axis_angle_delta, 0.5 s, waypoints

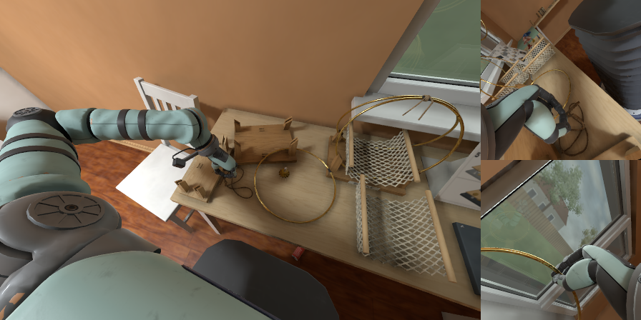R 569 -378 1368, 57 -26 -78, 71 -34 62, 0, tips 12 38 103, 18 42 104, 4 39 104. L 337 202 890, -5 13 -99, -18 98 13, 0, tips 15 -33 91, 16 -43 92, 5 -38 53. Base. Head 24 49. Camera 131 32 1353, 50 27 -83, 40 -91 -5

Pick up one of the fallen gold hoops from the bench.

right position: 0.0 0.0 0.1; thumb: 0.3 1.2 -0.5; index: -0.2 -0.8 -0.4; middle: 0.0 -0.3 -0.2
left position: -3.7 -3.0 -8.4; rotation: -0.94 -0.34 0.00 8.6; gripper: 0.0; thumb: 0.1 -1.0 -0.6; index: 0.2 0.9 -0.6; middle: 0.0 0.0 0.0
base: 0.0 0.0 0.0
